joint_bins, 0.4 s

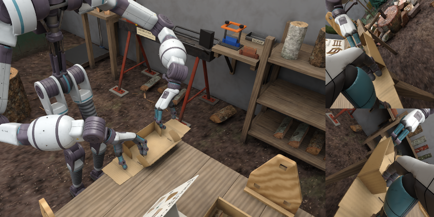R joints 21 34 -33 107 55 -57 -63, 576 -93 823, 43 2 -90, 4 100 4, 88, tips 20 3 153, 28 111 154, 6 111 155. L joints 35 53 -51 108 76 -54 -62, 539 189 838, 26 2 -97, 4 100 3, 70, tips 21 -12 153, 30 -103 155, 6 -102 155. Torso joints 566. Base. Camera 1210 -672 1772, -50 61 -62, 77 64 1

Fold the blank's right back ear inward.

128 128 128 128 128 128 128 184 128 126 128 128 130 128 128 128 128 133 111 121 129 116 116 150 151 128 128 128 128 128 128 127 128 128 128 128 128 128
